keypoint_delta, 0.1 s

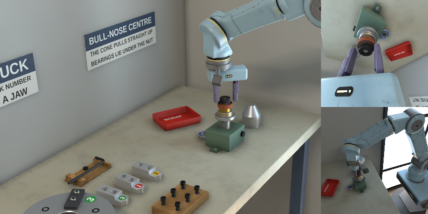R 135 535 1302, 0 100 0, -100 0 -9, 42. Camera 680, -2 39 92, 100 5 0

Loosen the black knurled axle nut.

R502500510494500469505500531
